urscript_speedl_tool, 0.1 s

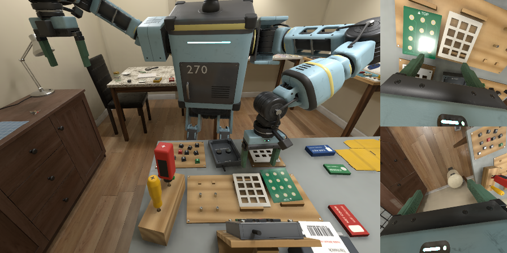R -383 108 568, 0 100 0, 99 0 -17, 110. L 222 427 434, 1 100 -6, -100 0 -6, 91. Base. Camera 510, -1 53 85, 100 3 0

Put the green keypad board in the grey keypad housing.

speedl(in_tool([0.000, 0.000, 0.000, 0.00, 0.00, 0.00]), a=5) # right
rq_move(0) # right
speedl(in_tool([0.076, -0.065, 0.019, 0.03, -0.22, -0.04]), a=5) # left
rq_move(17) # left
set_base([0.000, 0.000, 0.00])
